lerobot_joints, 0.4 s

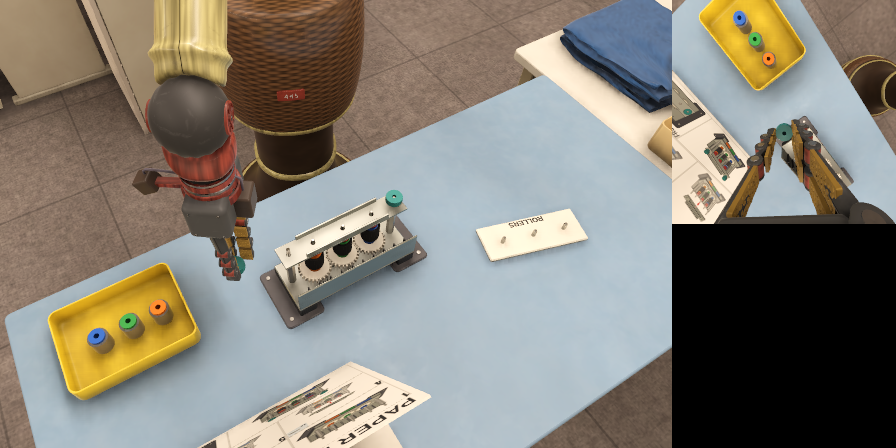R joints 9 30 27 73 0 49 -88, 695 -105 160, 1 0 -100, -98 19 -1, 25. Torso joints 262. Base. Camera 1100 -5 817, -56 6 -82, 12 99 0
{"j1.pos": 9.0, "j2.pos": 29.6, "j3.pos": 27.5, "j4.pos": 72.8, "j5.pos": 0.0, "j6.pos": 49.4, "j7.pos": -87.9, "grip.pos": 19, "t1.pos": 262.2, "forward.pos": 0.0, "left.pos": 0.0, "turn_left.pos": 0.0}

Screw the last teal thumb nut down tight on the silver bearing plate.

{"j1.pos": 5.1, "j2.pos": 25.2, "j3.pos": 28.1, "j4.pos": 76.6, "j5.pos": -0.1, "j6.pos": 49.7, "j7.pos": -130.8, "grip.pos": 12, "t1.pos": 262.2, "forward.pos": 0.0, "left.pos": 0.0, "turn_left.pos": 0.0}
